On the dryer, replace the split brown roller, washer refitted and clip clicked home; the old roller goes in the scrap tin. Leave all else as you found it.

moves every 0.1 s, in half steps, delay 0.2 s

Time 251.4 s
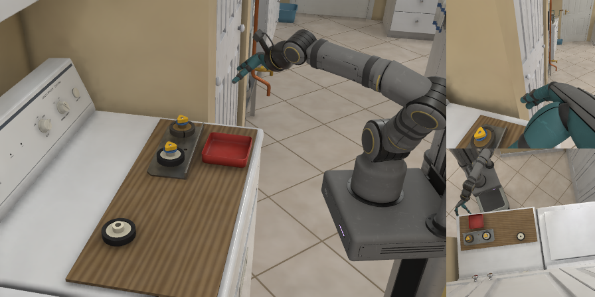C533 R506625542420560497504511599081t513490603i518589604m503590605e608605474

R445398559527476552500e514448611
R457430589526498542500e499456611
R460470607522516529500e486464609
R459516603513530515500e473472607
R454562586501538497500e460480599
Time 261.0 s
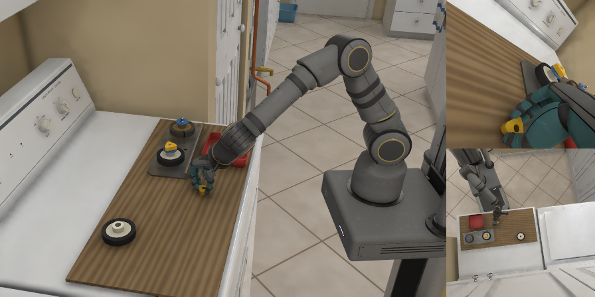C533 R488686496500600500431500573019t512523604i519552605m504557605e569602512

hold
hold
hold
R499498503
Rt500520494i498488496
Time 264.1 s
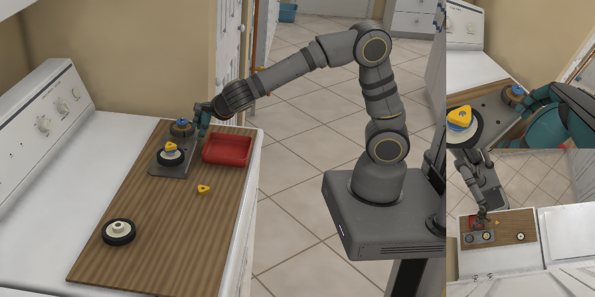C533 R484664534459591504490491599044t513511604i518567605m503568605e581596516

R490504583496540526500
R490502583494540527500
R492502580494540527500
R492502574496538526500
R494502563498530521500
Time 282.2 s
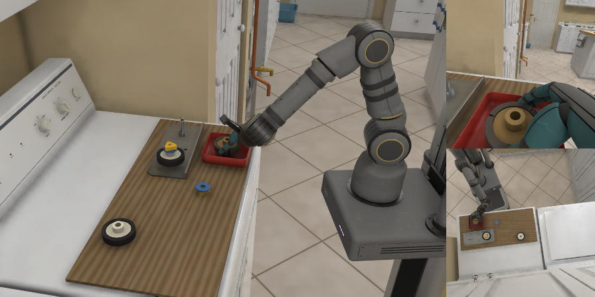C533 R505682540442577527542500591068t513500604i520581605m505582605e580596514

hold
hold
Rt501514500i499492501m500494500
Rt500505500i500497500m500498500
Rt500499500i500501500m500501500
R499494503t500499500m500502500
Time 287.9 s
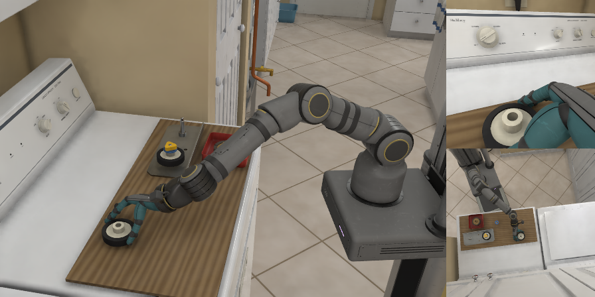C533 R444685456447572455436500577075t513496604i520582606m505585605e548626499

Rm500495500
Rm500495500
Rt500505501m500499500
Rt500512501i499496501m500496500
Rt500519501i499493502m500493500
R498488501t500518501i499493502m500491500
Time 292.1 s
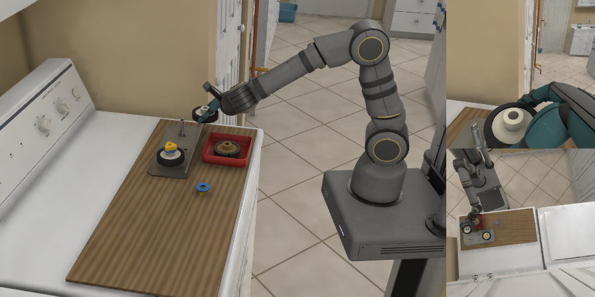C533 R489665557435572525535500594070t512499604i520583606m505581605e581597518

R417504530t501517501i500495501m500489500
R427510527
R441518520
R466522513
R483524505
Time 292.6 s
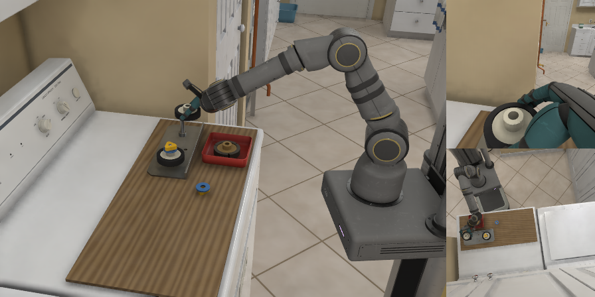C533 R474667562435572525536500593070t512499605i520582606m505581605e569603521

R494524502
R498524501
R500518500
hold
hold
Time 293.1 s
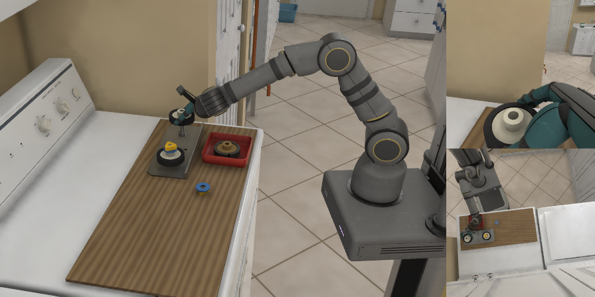C533 R472672562435572525535500594070t512500605i520582606m505581605e565605522

hold
hold
R501512502
R501526502
R500536500
R500538500
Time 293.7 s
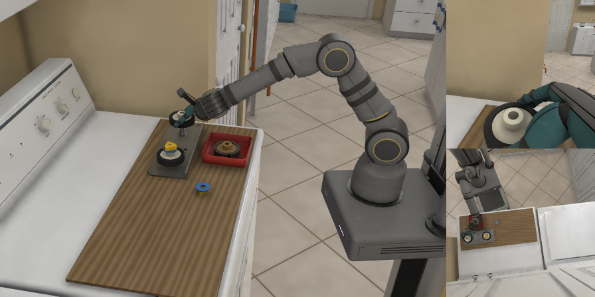C533 R472674562435572525535500594070t512500605i520582606m505581605e565606522

R500532500
R500526500
R500516500
Rt502517500i499496501
hold
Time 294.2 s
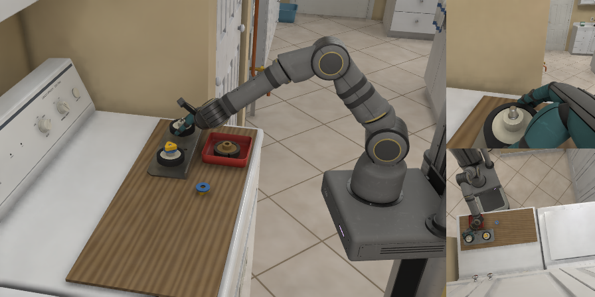C533 R472680562435572525535500594070t512500605i520582606m505581605e562608522

hold
hold
Rt500508501i500497501m500494500
R498498501t499500500i500499500m500499500
R498496501t500499500i500501500m500501500
R498494501t500499500i500502499m500502500
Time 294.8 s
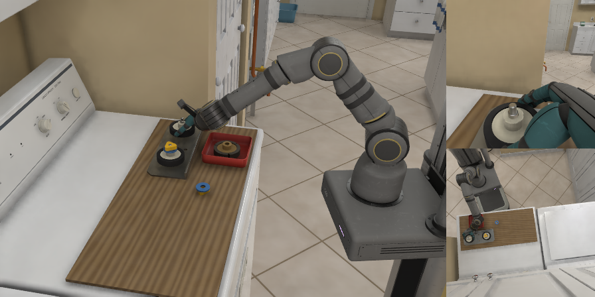C533 R472681562435572525535500594071t513499605i520584606m505581605e562608522

R500476500t500499500m500503500
R500456500t501498500m500503500
R502436499t500493499i500504499m500507500
R503426495i500506498
R512430477499494498500
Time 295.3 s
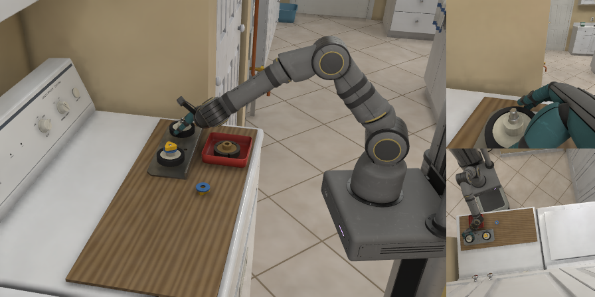C533 R472676562435572525535500594075t513496604i520582606m505584605e564606522

R519440454499488498500i500504499
R532460423499480498500
R540478401499474496500
R546492387501472496500i500502499
R549498382501470496500
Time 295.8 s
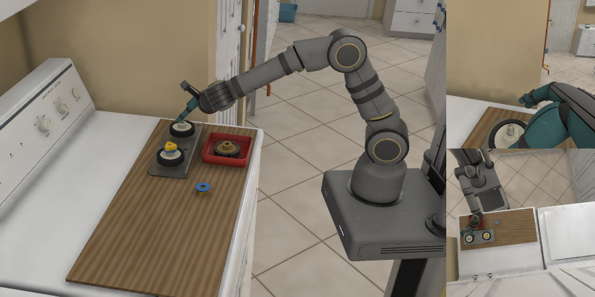C533 R476664554434572519528500596081t513490603i520588605m505590605e574599519

R551500381501470496500
R550500379499470496500
R550500379498470494500
R549500382498470494500
R549504382498468494500
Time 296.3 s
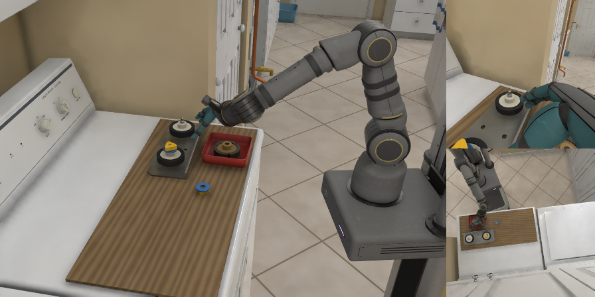C533 R486663528433574505507499600081t513490603i520589604m505590605e587594513

R548512384499470496500
R543528396499478496500
R535544411499486498500
R525550433
R519548452
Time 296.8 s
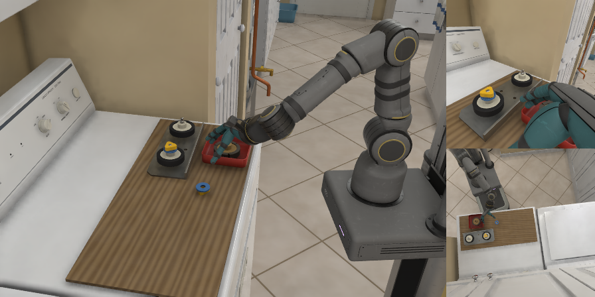C533 R496666504435575492487500599081t513490603i520589604m505590605e593593510

R511532474
R505518488
hold
hold
hold
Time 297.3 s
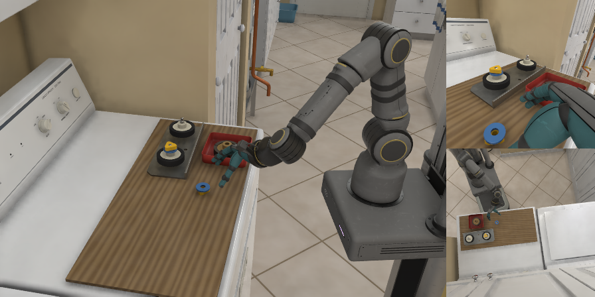C533 R499674496435576491486500599081t513490603i520589604m505590605e589594509

hold
Ri499500500m500494500
Ri497500500m499475496
Ri495500500m499454479
Ri494500500m500455465
Rm502472463
hold
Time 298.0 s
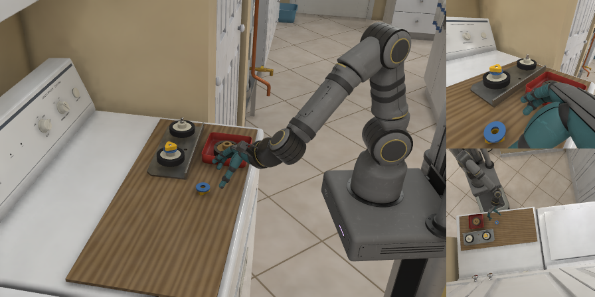C533 R499674496435576491486500599070t513490603i516590604m503554595e589594509

hold
Rm500500496
R496502501t500502501i500497501
R487516504t500508501i500492502
R473530508t500512501i500489501
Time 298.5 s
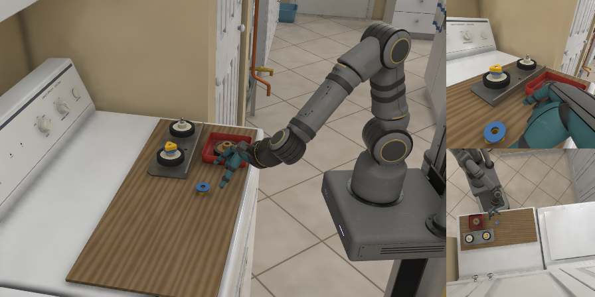C533 R499674496435576491486500599061t513490603i513589604m505537563e589594509

R463542509t500511501i500488501
R459546509t500509500i500489500
R461546504t500506499i500495500
R466540500t500503498i500496500
R479526498t500499500i500496500
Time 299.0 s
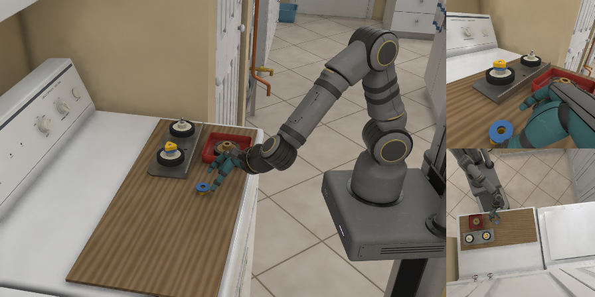C533 R493681498436576491486500599039t513504606i513573606m505537563e579597509

Rt500514500i501481498m500500498
R496504501t500503500i500498500m500499500
Rt501515498i501488498m500500499
Rt500497499i499509500m500500501
Rt500496500
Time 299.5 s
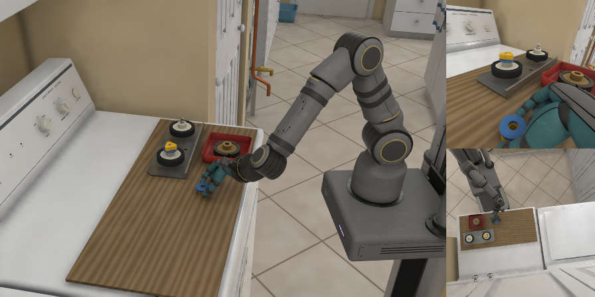C533 R490685497435576491486500599024t513513605i513563605m505536562e574599508

hold
Rt500501500i500499500
Rt500506500i500495500
hold
Rt500505500i500495500
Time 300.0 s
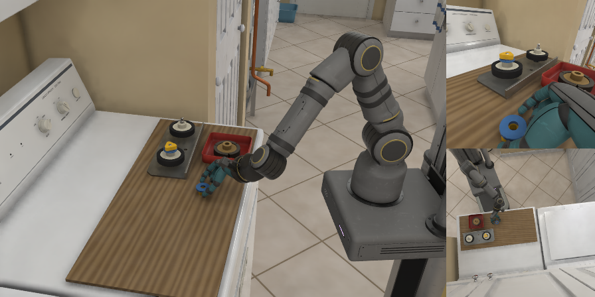C533 R490685497435576491486500599029t513511605i513568605m505537562e574599508

Rt500504500i500496500
Rt500504500i500496500
Rt500504500i500496500
Rt499500500i500500501
Rt500504499i501496499m500500499
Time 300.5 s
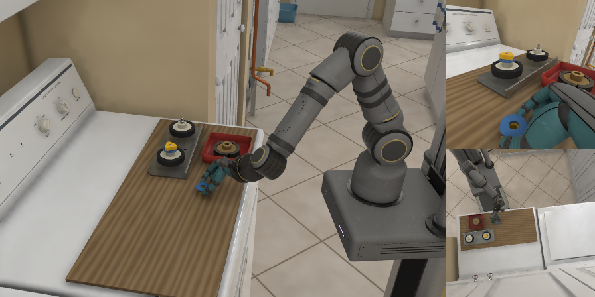C533 R490685497435576491486500599019t513518605i513562605m505537562e575599508

Rt500506499i501494499m500500497
hold
R499486503t500507499i500493499m500500497
R501468502t501507499m500500497
R501450502
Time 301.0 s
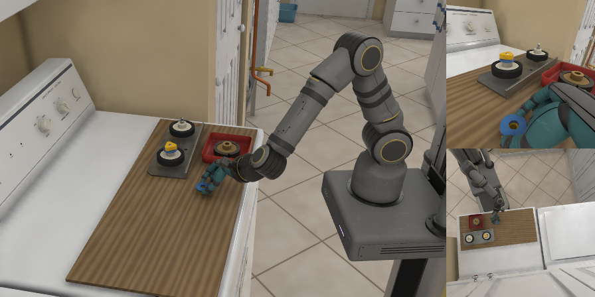C533 R490685497435576491486500599018t513519604i513561605m505537560e575599508

R500442500m500500497
R499438503
R497436509
R496442520m500501498
R494448533500502500500
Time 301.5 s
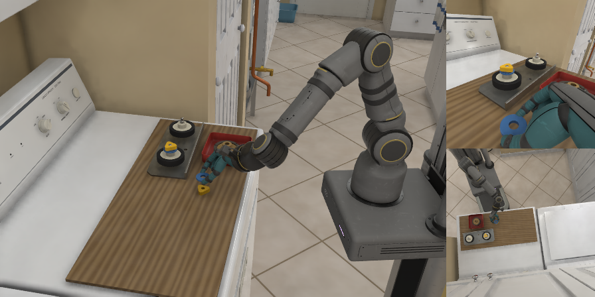C533 R490675497435576490486500599018t513519605i512560605m505537556e582596509

R490458554500510500500
R487466578500520500500
R484478602500528500500
R479488622500532500500
R478498631500532500500
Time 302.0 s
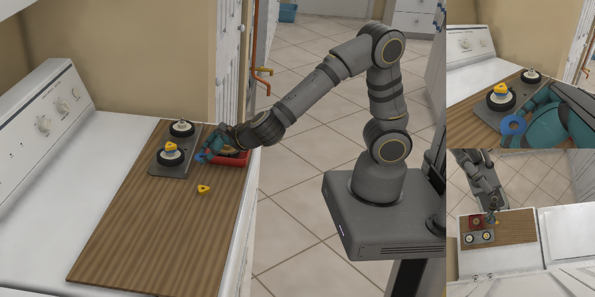C533 R488665507435576495492500600018t513519605i512560605m505538554e586595511

R477502635500532500500
R478504637502532499500
R476504637502532499500
R477504635500532500500
R477504629500530500500
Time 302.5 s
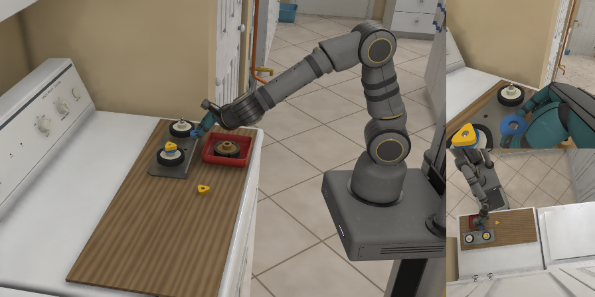C533 R483665537436576511517500599018t513519605i512560605m505538554e580597515

R482502610500526500500
R486502588500522500500
R490502555
R495500531
hold
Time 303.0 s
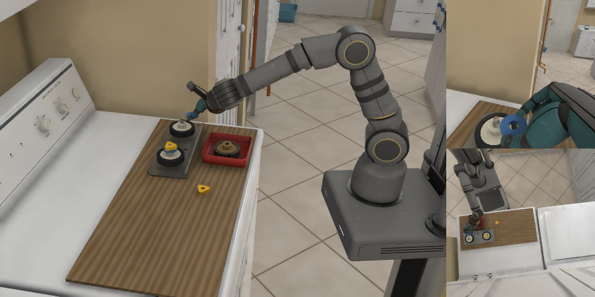C533 R480665558439576521533500594018t513519605i512560605m505538554e573600520

hold
hold
R483506505503500501500
R467512508
R459520511504500499500e461526516
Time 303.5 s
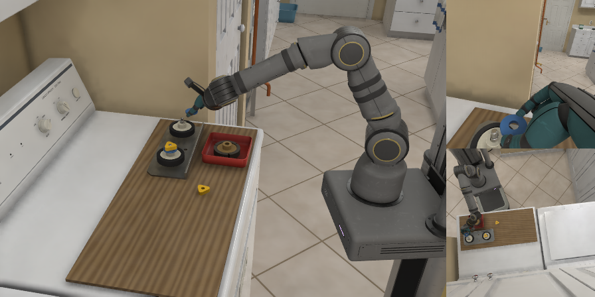C533 R478666561439576523535500594018t513519605i512560605m505538554e572601521

R462524512
R473526508
R487526506
R494524502
R498522501
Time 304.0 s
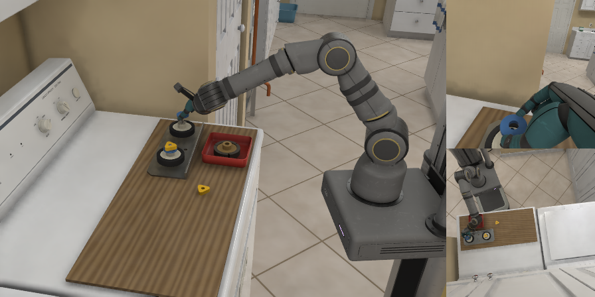C533 R472671563440576524535498594018t513519605i512560605m505538554e565606523

R500522500
R500522500
hold
hold
hold
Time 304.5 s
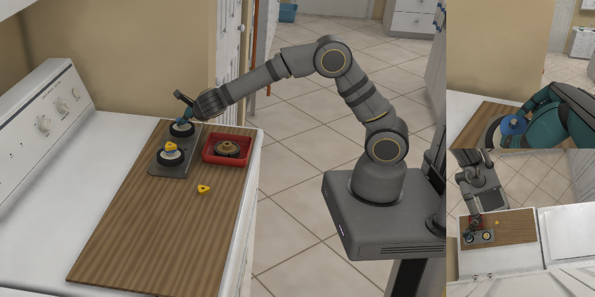C533 R472675563440576524535498594018t513519605i512560605m505538554e563607523

hold
Rt500505499i501495499
Rt500502500i500498500
R501498502t500499500i500501500
R501494502t500499500i500501500
R500476500t500498500i500502500
R501456497t500497500i500502500
R505442488500496500500t500494500i500506500m500500501
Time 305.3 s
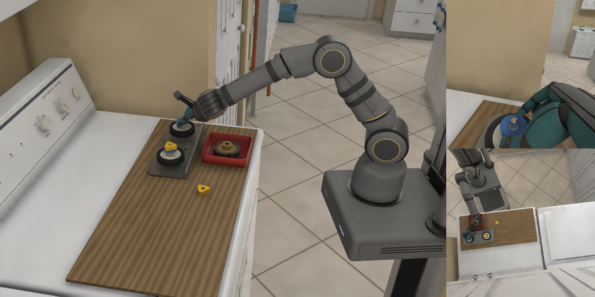C533 R472674563440576524535498594021t513517605i512562605m505538554e564607523

R510440472499492498500t500489500i500511500m500499504
R524454442500480494500t500488500i500511500m500500505
R534472414499470490500m500500505
R543488390498462488500m500500504
R546496381498458488500m500499503
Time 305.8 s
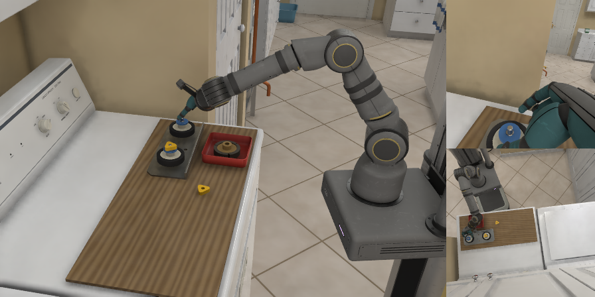C533 R475664555439577518526498596039t513505605i512574605m505537559e572601521

R548498378498458488500
R548500378498458488500
R547500376498458488500m500500501
R547500376498456486500
R546502379498456486500
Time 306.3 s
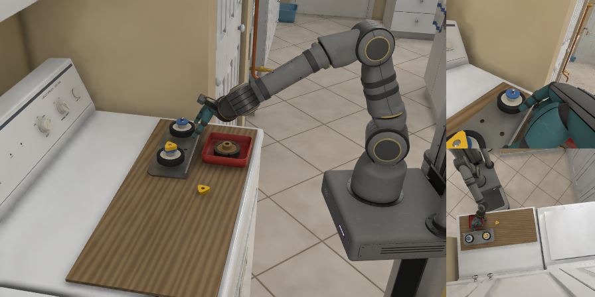C533 R485663529443582500496497600041t513503605i512575605m505536562e585595515

R544508386498458486500
R541522395499468490500
R534536408498480494500
R526546429499490496500
R517544448
